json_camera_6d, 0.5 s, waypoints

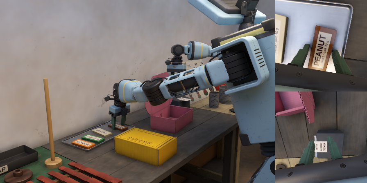R 235 -46 1811, -3 99 11, -84 -8 53, 33. L -105 183 1583, -11 93 35, 69 -18 70, 58. Base. Camera 572, -2 -97 -24
{"right": {"position": [0.235, -0.046, 1.811], "rotation": [-0.538, 0.080, -0.839, -0.843, -0.084, 0.532], "gripper": 0.033}, "left": {"position": [-0.105, 0.183, 1.583], "rotation": [-0.715, -0.316, 0.624, 0.691, -0.182, 0.699], "gripper": 0.058}, "base": [0.000, 0.000, 0.000]}

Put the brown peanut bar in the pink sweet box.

{"right": {"position": [0.235, -0.045, 1.811], "rotation": [-0.538, 0.080, -0.839, -0.843, -0.084, 0.532], "gripper": 0.033}, "left": {"position": [-0.105, 0.181, 1.583], "rotation": [-0.715, -0.316, 0.624, 0.691, -0.183, 0.699], "gripper": 0.045}, "base": [0.000, 0.000, 0.000]}
